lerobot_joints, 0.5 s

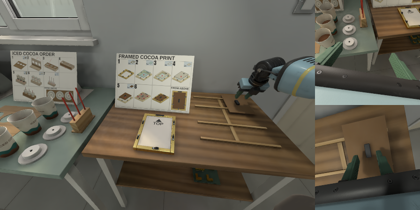R joints 137 68 -105 61 -94 65 22, 614 -663 75, 37 -21 -91, -46 -89 2, 40. L joints 42 65 23 133 -93 73 -9, 472 328 198, 67 -48 -56, -67 -72 -18, 110. Torso joints 273. Base. Camera 236 -30 430, 76 -28 -58, -35 -94 0
{"right_j1.pos": 136.7, "right_j2.pos": 67.8, "right_j3.pos": -105.3, "right_j4.pos": 60.9, "right_j5.pos": -94.0, "right_j6.pos": 65.0, "right_j7.pos": 22.1, "right_grip.pos": 36, "left_j1.pos": 41.7, "left_j2.pos": 65.0, "left_j3.pos": 23.2, "left_j4.pos": 133.3, "left_j5.pos": -93.1, "left_j6.pos": 72.7, "left_j7.pos": -9.3, "left_grip.pos": 100, "t1.pos": 273.3, "forward.pos": 0.0, "left.pos": 0.0, "turn_left.pos": 0.0}

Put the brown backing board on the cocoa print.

{"right_j1.pos": 135.1, "right_j2.pos": 65.8, "right_j3.pos": -104.9, "right_j4.pos": 56.4, "right_j5.pos": -92.7, "right_j6.pos": 64.0, "right_j7.pos": 20.5, "right_grip.pos": 36, "left_j1.pos": 41.7, "left_j2.pos": 65.0, "left_j3.pos": 23.2, "left_j4.pos": 133.3, "left_j5.pos": -93.1, "left_j6.pos": 72.7, "left_j7.pos": -9.3, "left_grip.pos": 100, "t1.pos": 273.4, "forward.pos": -0.1, "left.pos": -0.1, "turn_left.pos": 0.0}
